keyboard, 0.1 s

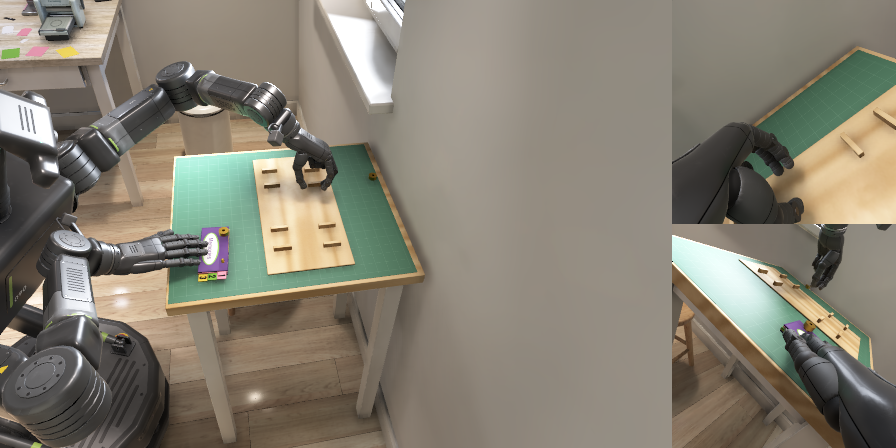R -333 804 655, 13 97 22, 82 -23 52, 30, tips 55 104 75, 27 143 97, 5 153 102, -18 145 97, -40 123 85. L -12 722 868, 2 99 -10, -99 0 -11, 32, tips 15 -23 124, 23 -70 125, 6 -70 125, -10 -40 66, -22 -39 59. Base. Camera 1563, 4 70 71, 100 -6 0

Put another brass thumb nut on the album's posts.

R> x15 L> d12 w9 q8
